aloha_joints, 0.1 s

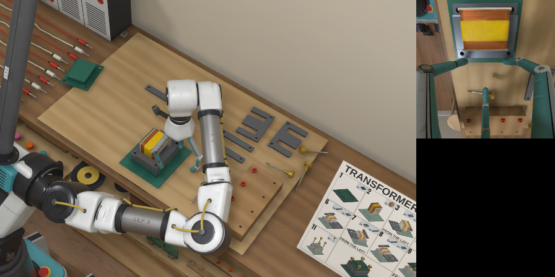R joints 151 73 -99 115 -70 109 -107, 476 -311 875, 0 0 -100, 87 -49 0, 89, tips 0 -52 199, 44 25 199, -43 25 200. Torso joints 82. Base. Camera -334 -905 2343, 51 31 -80, 59 -80 6
[2.631, 1.281, -1.732, 1.999, -1.215, 1.905, -1.868, 0.51, 0.000, -0.052, 0.199, 0.044, 0.025, 0.199, -0.043, 0.025, 0.200, 0.082, 0.000, 0.000, 0.000]

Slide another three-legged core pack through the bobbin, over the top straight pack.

[2.630, 1.259, -1.722, 1.906, -1.238, 1.920, -1.878, 0.68, 0.000, -0.067, 0.199, 0.058, 0.033, 0.199, -0.058, 0.034, 0.200, 0.082, 0.000, 0.000, 0.000]
